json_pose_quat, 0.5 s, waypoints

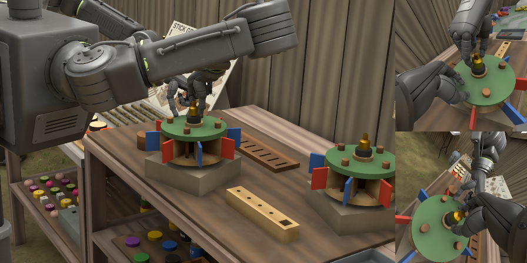R 464 -46 190, 0 -2 -100, 31 95 -2, 18, tips 14 18 104, 12 59 105, 6 38 53, -9 36 47, -18 35 43. L 475 19 158, -28 -32 -91, -75 67 0, 9, tips 13 -24 104, 13 -54 105, 5 -37 63, -8 -34 56, -18 -33 50. Base. Camera -557 -1137 705, 64 68 -36, 74 -68 3
{"right": {"position": [0.464, -0.046, 0.190], "rotation": [0.001, 0.156, 0.988, -0.010], "gripper": 0.018, "thumb": [0.014, 0.018, 0.104], "index": [0.012, 0.059, 0.105], "middle": [0.006, 0.038, 0.053], "ring": [-0.009, 0.036, 0.047], "little": [-0.018, 0.035, 0.043]}, "left": {"position": [0.475, 0.019, 0.158], "rotation": [0.195, 0.398, -0.892, 0.090], "gripper": 0.009, "thumb": [0.013, -0.024, 0.104], "index": [0.013, -0.054, 0.105], "middle": [0.005, -0.037, 0.063], "ring": [-0.008, -0.034, 0.056], "little": [-0.018, -0.033, 0.050]}, "base": [0.000, 0.000, 0.000]}

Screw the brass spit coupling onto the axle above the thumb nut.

{"right": {"position": [0.463, -0.045, 0.190], "rotation": [-0.003, -0.368, 0.930, -0.002], "gripper": 0.015, "index": [0.013, 0.054, 0.105], "middle": [0.006, 0.038, 0.052]}, "left": {"position": [0.475, 0.019, 0.155], "rotation": [0.197, 0.398, -0.892, 0.088], "gripper": 0.012, "thumb": [0.013, -0.022, 0.105], "index": [0.012, -0.058, 0.106], "middle": [0.005, -0.037, 0.062], "little": [-0.018, -0.032, 0.050]}}
